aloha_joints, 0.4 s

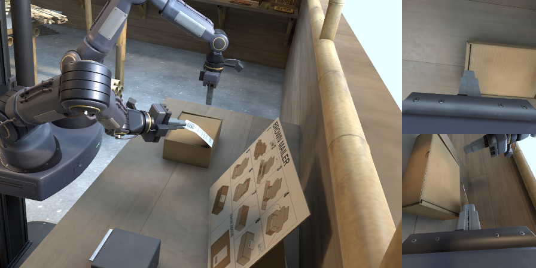R joints 19 51 44 135 -8 -51 -128, 452 43 145, 70 68 -21, 30 -2 95, 0. L joints -25 34 -42 86 3 63 -15, 509 286 139, 1 0 -100, -4 -100 0, 0. Torso joints 440. Base. Camera 605 -1067 691, -7 89 -45, 98 15 13
[-0.430, 0.594, -0.742, 1.492, 0.051, 1.103, -0.267, 0.00, 0.331, 0.883, 0.761, 2.351, -0.145, -0.886, -2.240, 0.00, 0.440, 0.000, 0.000, 0.000]

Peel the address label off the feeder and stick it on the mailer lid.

[-0.430, 0.595, -0.741, 1.493, 0.051, 1.102, -0.267, 0.00, 0.006, 1.052, 0.749, 2.280, 0.093, -1.111, -2.328, 0.00, 0.440, 0.000, 0.000, 0.000]
